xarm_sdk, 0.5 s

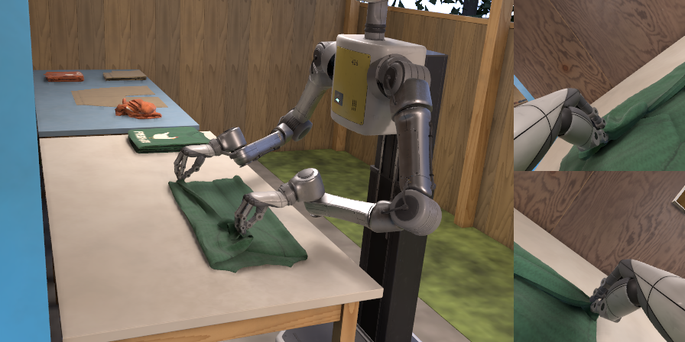R 584 -317 40, 50 1 -87, 87 1 50, 0, tips 17 43 134, 25 54 136, 5 53 136, -11 51 132. L 520 170 48, 49 0 -87, -87 -1 -49, 0, tips 17 -41 135, 26 -54 136, 9 -55 136, -11 -52 132. Base. Camera 1047 1655 749, -34 -89 -32, -94 34 5
right.set_servo_cartesian([583.7, -317.3, 40.1, 150.1, -0.1, 90.6])
right.set_gripper_position(0)
right.move_thumb(17.3, 42.9, 134.2)
right.move_index(25.4, 54.2, 135.7)
right.move_middle(4.9, 53.0, 135.8)
right.move_ring(-11.1, 51.4, 131.7)
left.set_servo_cartesian([519.9, 170.2, 47.7, -150.4, -0.2, -89.6])
left.set_gripper_position(0)
left.move_thumb(16.9, -40.9, 134.9)
left.move_index(25.6, -53.8, 135.6)
left.move_middle(9.0, -55.0, 136.2)
left.move_ring(-11.0, -51.6, 131.7)
base.move(0.0, 0.0, 0.0)

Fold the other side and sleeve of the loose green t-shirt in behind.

right.set_servo_cartesian([583.7, -317.3, 40.1, 150.2, -0.1, 90.7])
right.set_gripper_position(328)
right.move_thumb(14.3, 22.1, 134.0)
right.move_index(25.0, 77.9, 135.6)
right.move_middle(6.3, 78.4, 135.3)
right.move_ring(-11.2, 76.5, 131.0)
left.set_gripper_position(334)
left.move_thumb(14.1, -21.8, 134.0)
left.move_index(25.1, -78.4, 135.6)
left.move_middle(6.4, -78.6, 135.2)
left.move_ring(-11.4, -77.4, 131.7)
base.move(0.1, 0.0, 0.0)
